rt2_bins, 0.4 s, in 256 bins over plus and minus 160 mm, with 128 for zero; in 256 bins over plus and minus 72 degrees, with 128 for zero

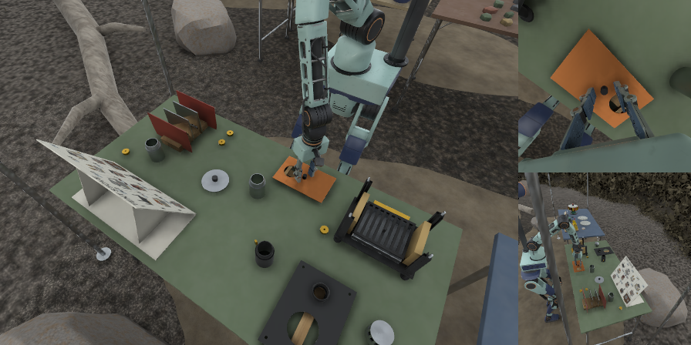R 418 43 41, -1 0 -100, 86 -51 -1, 44. Base. Camera 1024 240 866, -50 -33 -80, -55 84 0

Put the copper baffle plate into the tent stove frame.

0 128 128 128 128 128 128 243 128 128 128
